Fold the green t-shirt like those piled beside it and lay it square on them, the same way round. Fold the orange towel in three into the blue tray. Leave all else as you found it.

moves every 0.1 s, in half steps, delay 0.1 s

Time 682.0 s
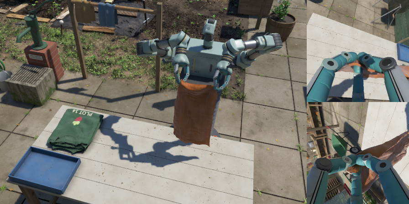C543 R540739549496564424556565552000t500490644i504499645m490502647e490735626 L588739536466562429430433476002t500508647i507495648m491496649e673709603

hold
hold
hold
hold
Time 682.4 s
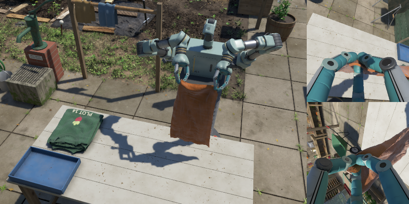C543 R540739549496564424556565552000t500490644i504499645m490502647e490735626 L588739536466562429430433476002t500508647i507495648m491496649e673709603

hold
hold
hold
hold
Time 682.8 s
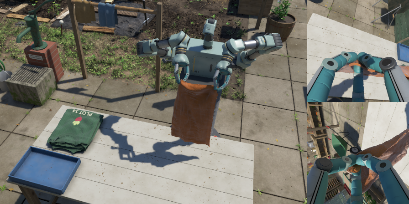C543 R539739549496564423556565552000t500490644i504499645m490502647e490735626 L588739536466562429430433476002t500508647i507495648m491496649e673709603

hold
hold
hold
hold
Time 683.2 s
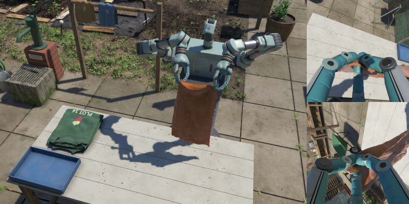C543 R539739549496564424556565552000t500490644i504499645m490502647e490735626 L588739536466562429430433476002t500508647i507495648m491496649e673709603

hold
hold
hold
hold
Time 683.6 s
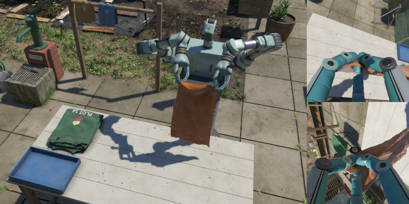C543 R539739549496564424556565552000t500490644i504499645m490502647e490735626 L588739536466562429430433476002t500508647i507495648m491496649e673709603

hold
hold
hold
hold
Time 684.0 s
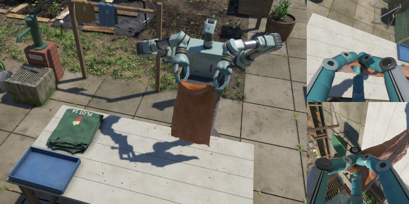C543 R539739549496564424556565552000t500490644i504499645m490502647e490735626 L588739536466562429430433476002t500508647i507495648m491496649e673709603

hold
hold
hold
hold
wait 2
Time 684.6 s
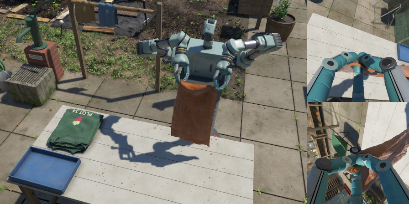C543 R540739549496564424556565552000t500490644i504499645m490502647e490735626 L588739536466562429430433476002t500508647i507495648m491496649e673709603

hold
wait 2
L501496504
R502498506 L501498509
R502500513503502500500 L503498515502500499500
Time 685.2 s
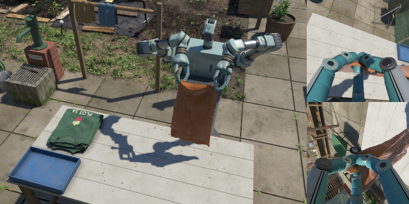C543 R540739549496564424556565552000t500490644i504499645m490502647e490735626 L588739536466562429430433476002t500508647i507495648m491496649e673709603

R505502524504502499500 L506500523503500498500
R507504534507500500500 L510502532507500495500
R511506546510500500500 L513504542508500494500
R514508554513500501500 L515506553511500495500
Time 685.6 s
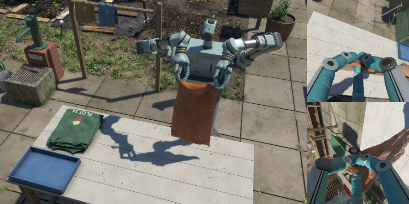C543 R540739552495566425556564553000t500490644i504499645m490502647e489734627 L588739539467563430429434475002t500508647i507495648m491496649e674708605

R514510561514500500500 L516508560513500494500
R517512566516500501500 L517512566516498491500
R518514571517500500500 L519514572517498490500e510498507
R519516575519500499500 L519514575519500492500
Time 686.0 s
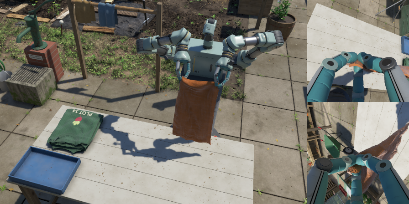C543 R542741561496571430556560557000t500490644i504499645m490502647e489731629 L591741547469569434427439470002t500508647i507495648m491496649e676707608

R518518578520502501500 L520516577520500491500
R518520578520502501500 L522518575520500491500
R518522578522500499500 L523520577520500491500e508502504
R517524576522500499500 L522520575520500491500e509506499
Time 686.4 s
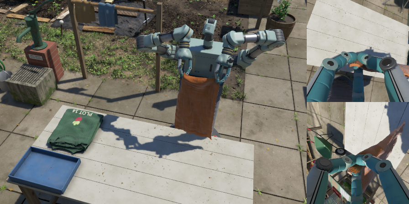C543 R546745573495578438557553563000t500491644i504499645m490502647e489728632 L595745560474577442424447464002t500508647i507495648m491496649e679706610

R518524573522500499500 L519522572520500491500t500467475e505506497
R517526569522500499500 L517522566520500491500e502502499
R514528561520500501500 L517524562520500491500e501504492
R512528555520500501500 L514524554519500492500e499510481
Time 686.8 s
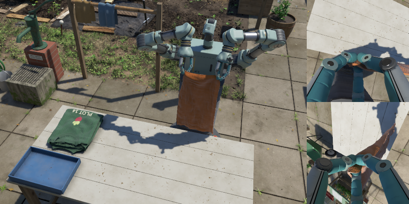C543 R549750585496585448557545569000t500491644i504499645m490502647e490727633 L599749572478584451421455458002t500508647i507495648m491496649e681707611

R510530545517500500500 L512528545517500490500e497512478
R511532536517500500500 L510528535516500491500m543524456
R508536526516500498500 L507532527514500492500
R506540523516500498500 L505538521515500494500
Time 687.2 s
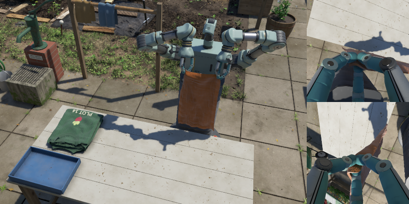C543 R551756594496591458557537573000t500491644i504499645m490502646e490729631 L601754580483591461419465453001t500507647i507495648m491496649e681708608

R504550517516500498500 L503548518515500494500
R503558515516500498500 L503558515515498494500
R504566512516500498500e496550463 L502566513514500495500
R504570512514500500500e496554463 L502570513514500495500
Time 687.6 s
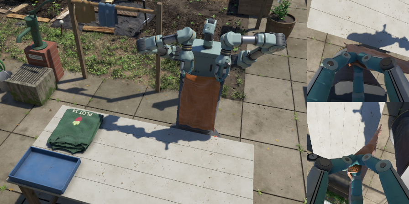C543 R552763596497594465558530576000t500491644i504499645m490502646e489732628 L602761583486594468418471451001t500507646i507495648m491496649e680710605

R504572512514500500500 L503572510514500495500
R504572512512500499500 L503572510511500495500
R501568509509500499500 L503570508508500497500
R502562506506500498500 L502564506506500498500
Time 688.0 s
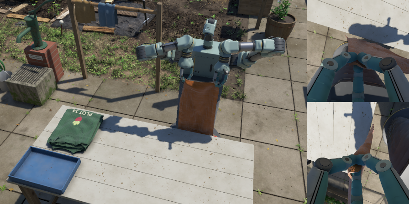C543 R552776598497596473558523578000t500491644i504499645m490502646e489741622 L602774584490596475417478449001t500507646i507495648m491496649e679714599

R500556500 L500558500
R497552492 L497552492
R493548480498500501500 L493548480498500501500
R491546470 L492544469
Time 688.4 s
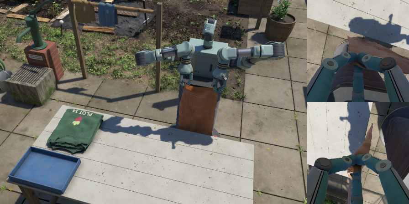C543 R552786598498597476558521579000t500491644i504499645m490502646e487749619 L602784584491597477417480448001t500507646i507495648m491496649e677718594

R489544456496500501500 L489542456496500501500e486522473
R486542446496500501500 L487540448496500501500e483522473
R483540438493500500500 L485540437494500502500e482524471
R481540432 L483540431494500502500
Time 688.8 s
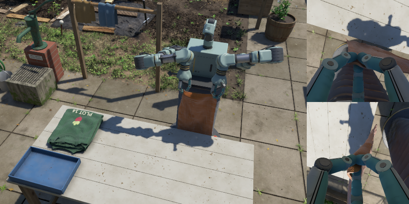C543 R551794591498597474558522579000t500491644i504499645m490502646e486755618 L600792577490597476417479448001t500507646i507495648m491496649e675722590

R481538428493500500500 L482540427492500503500
R480538423493500500500 L481538425492500503500
R480536423491500501500 L482536422492500503500
R480536423491500501500 L483536424492500503500
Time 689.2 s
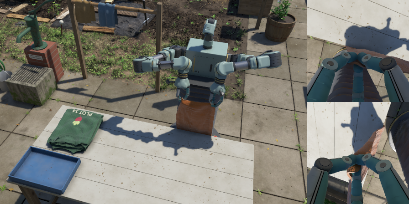C543 R547801579498596471558525578000t500491644i504499645m490502646e484760618 L597799565489596473417476449001t500507646i507495648m491496649e672727585

R481536428491500501500 L482536427492500503500
R482538429493500500500 L482536429492500503500
R483538434491500501500 L483538434492500503500
R484540436491500501500 L484540436492500503500
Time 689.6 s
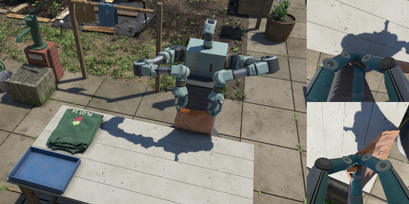C543 R543807566497594467558528577000t500491644i504499645m490502646e484765617 L594805552487594469418473450001t500507646i507495648m491496649e669732580

R484540436491500501500 L485540437491500504500
R484540436490500500500 L485540434491500504500
R483540434488502501500 L484540433491500504500
R483540434488500501500 L484540433489500505500
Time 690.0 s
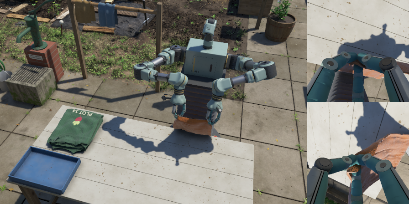C543 R540815554497593463557533575000t500491644i504499645m490502646e485772615 L590813539485592465419468451001t500507646i507495648m491496649e665740574

R483540434488500501500 L484540433489500505500e474538477
R483540434488500501500 L484540433488500504500e474542477
R483538434487500502500 L483538434488500504500e472542478
R482538437487500502500 L484536436488502504500e475546479
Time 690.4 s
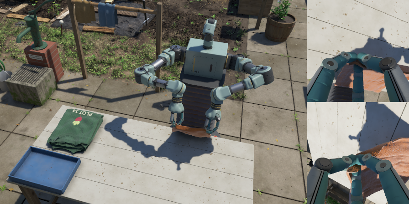C543 R537821543496590458557537573000t500491644i504499645m490502646e486777613 L587819529483590460419464453001t500507646i507495648m491496649e662744572

R483536438486500500500 L485534437489500505500e476544480
R483534441487500499500 L487532440489500505500
R485530444488500501500 L487530443489500505500
R486526446488500501500 L486528446488500504500
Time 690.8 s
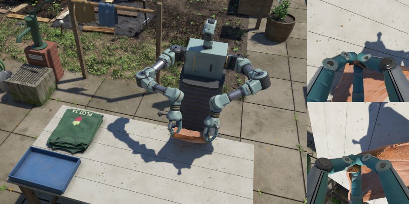C543 R534828532496587451557542570000t500491644i504499645m490502646e488783612 L584826518481587455420460455001t500507646i507495648m491496649e658751569

R487524448488500501500 L487526448488500504500
R486522449488500501500 L489524449490500503500
R487522450488500501500 L489522449491500504500
R487522450488500501500 L487520450491500504500
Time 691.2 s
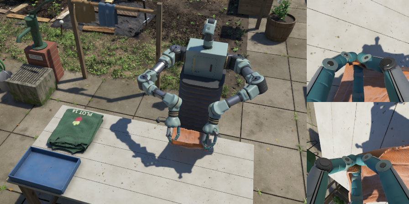C543 R531833523495584446557547568000t500491644i504499645m490502646e491788610 L582831508479584450421455458001t500507646i507495648m491496649e655757567

R487522450488500501500 L487520450489500505500
R485520452488500501500 L488518452489500505500
R488518455488500501500 L489518454489500505500
R488516459491502501500 L492516457490500503500
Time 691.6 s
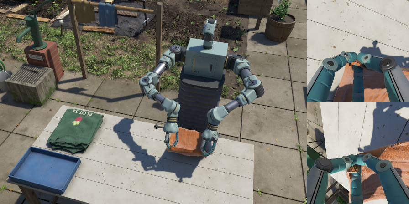C543 R529837514495581441556551565000t500491644i504499645m490502646e494792608 L579835500477581446422451460002t500507647i507495648m491496649e651763565

R492514464491502501500 L492514464490500503500
R494510470493500500500 L492512471
R494508477493500500500e517510493 L495508479494500502500
R495504486e513502494 L497504485
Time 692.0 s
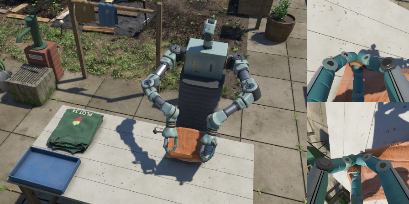C543 R527840506494578437556554562000t500491644i504499645m490502646e498796607 L577838492475577442423448463002t500507647i507495648m491496649e647769564

R498500494e511496492
L499498498498500501500
R501496502
hold
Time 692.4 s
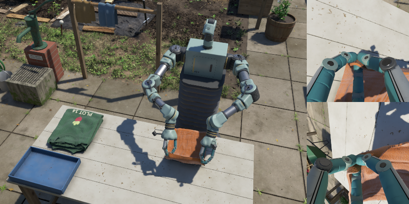C543 R526841505494577436556555561000t500491644i504499645m490502646e498795606 L577838490475577441423447464002t500507647i507495648m491496649e647770564

hold
hold
hold
L501496504
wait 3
R500496500 L500496500498500501500
R499496498498500501500 L498498494
R498496494 L495498486497500502500
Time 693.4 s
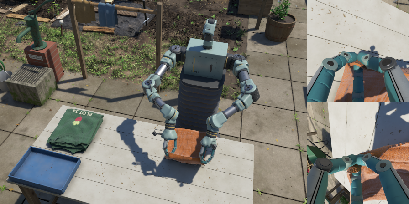C543 R526841505494577436556555561000t500491644i504499645m490502646e498795606 L577838490475576440424447464002t500507647i507495648m491496649e647770564

R496498491496500501500 L492498479494500502500
R495498486496500501500 L490498473492502503500
R493498483493500500500 L489500466491500504500
R494496482493500500500 L487500465491500504500
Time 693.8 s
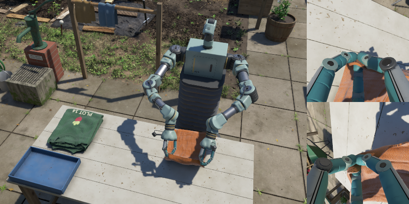C543 R525841503494576435556557560000t500491644i504499645m490502646e499795606 L575838486474575439424445465002t500508647i507495648m491496649e645772564

R493498483493500500500 L486498463491500504500
R494498485494498502500 L487498468491500504500
R495498486494500502500 L491496470491500504500
R497496490 L492498479492500503500
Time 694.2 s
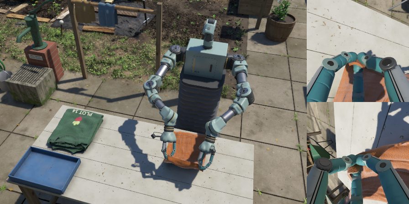C543 R524841499494573432556559558000t500491644i504499645m490502646e501796605 L573839480472571435426441468002t500508647i507495648m491496649e640776564

R498496494 L495498486494500502500
L498496494
hold
hold
